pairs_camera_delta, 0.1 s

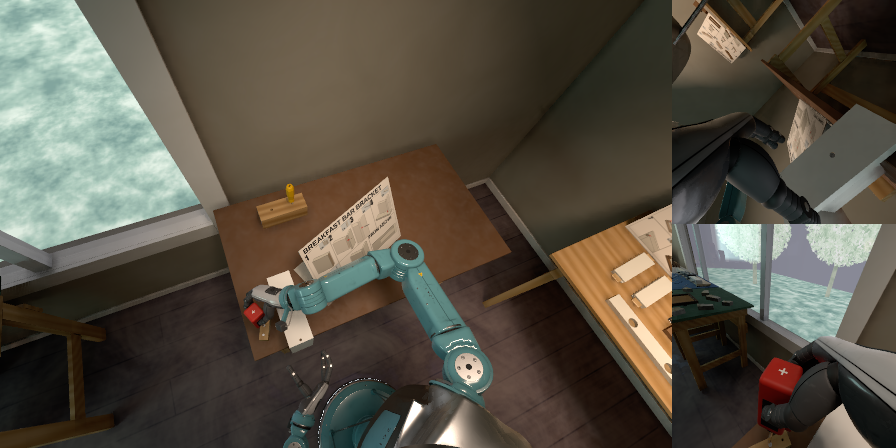R -230 258 879, -43 72 54, -73 -63 26, 36, tips 16 20 125, 20 71 125, 4 71 125. L -89 430 962, -38 -85 36, -92 31 -23, 96, tips 15 10 124, 21 -102 125, 4 -103 125. Base. Camera 1910, 7 -45 -89

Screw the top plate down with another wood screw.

R: position x=+0 y=+0 z=+8 grip=-15 thumb thumb_x=+3 thumb_y=+33 thumb_z=-11 index index_x=+0 index_y=-22 index_z=-7 middle middle_x=+0 middle_y=-12 middle_z=-4 | L: position x=+0 y=+0 z=+0 rotation rx=+0.0 ry=+0.0 rz=+0.0 thumb thumb_x=+0 thumb_y=+0 thumb_z=+0 index index_x=+0 index_y=-2 index_z=+0 middle middle_x=+0 middle_y=+0 middle_z=+0 | base forward=+0 left=+0 turn_left=+0.0
